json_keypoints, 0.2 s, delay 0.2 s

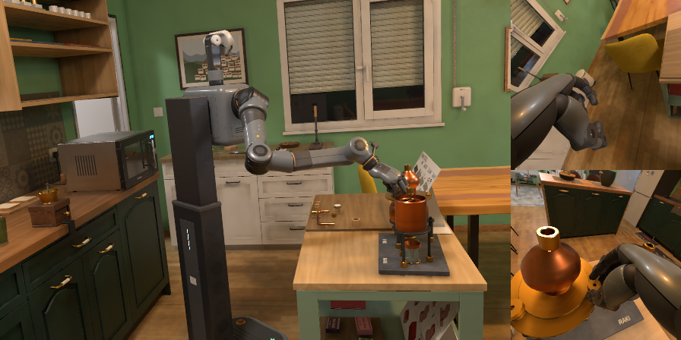R 278 -719 1007, 42 -2 -91, -6 -100 0, 16, tips 15 31 123, 25 64 124, 6 64 123, -13 40 62. L 521 350 1168, 0 0 -100, -100 9 0, 17, tips 17 -23 108, 26 -69 109, 6 -44 75, -13 -40 67. Base. Camera -1165 -1654 1464, 63 75 -20, 75 -65 -8
{"right": {"points": [227.5, -717.0, 1115.6, 278.5, -701.3, 1006.6, 276.5, -737.3, 1006.4], "thumb": [15.4, 31.2, 122.9], "index": [25.1, 63.9, 124.0], "middle": [5.6, 63.6, 123.5], "ring": [-13.2, 40.2, 61.9]}, "left": {"points": [521.0, 350.1, 1288.0, 502.5, 352.0, 1168.0, 539.1, 348.8, 1168.0], "thumb": [17.3, -23.3, 108.1], "index": [26.0, -69.2, 108.7], "middle": [5.6, -44.0, 74.7], "ring": [-13.1, -40.4, 66.5]}, "base": [0.0, 0.0, 0.000]}

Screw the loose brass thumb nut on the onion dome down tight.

{"right": {"points": [247.0, -679.1, 1113.8, 287.8, -709.9, 1004.7, 271.2, -724.2, 1004.7], "thumb": [18.1, 39.8, 120.7], "index": [25.1, 60.1, 122.9], "middle": [5.6, 61.3, 122.6], "ring": [-13.2, 40.7, 58.5]}, "left": {"points": [521.4, 350.7, 1287.5, 502.9, 352.5, 1167.6, 539.5, 349.3, 1167.5], "thumb": [17.4, -22.6, 108.1], "index": [26.0, -68.7, 108.6], "middle": [5.6, -44.0, 74.8], "ring": [-13.3, -40.2, 66.0]}}
